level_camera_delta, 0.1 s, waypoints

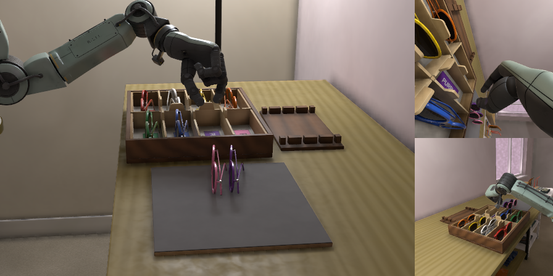R 3 352 1209, 14 69 -71, 98 -19 1, 7, tips 20 38 149, 21 75 150, 8 53 89, -13 48 80. Base. Camera 467, 0 35 94, 100 0 0

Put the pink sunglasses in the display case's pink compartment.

R506500402499500500499t500500501i500500501m500500500r500501500 B501500500
